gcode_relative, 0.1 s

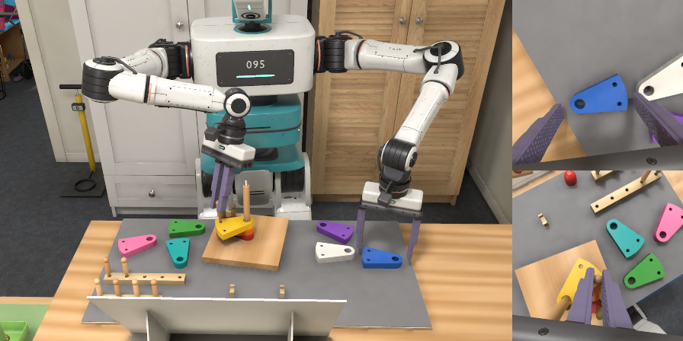R 395 -115 937, 22 -22 -95, -71 -71 0, 12. L 498 279 857, 0 0 -100, -40 -92 0, 108. Base. Camera 1426 -102 1681, -84 7 -53, 9 100 -1

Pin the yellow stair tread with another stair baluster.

T1 G91 G1 X0.0 Y-0.2 Z-3.2 A0.0 B0.0 C0.0 S0.0
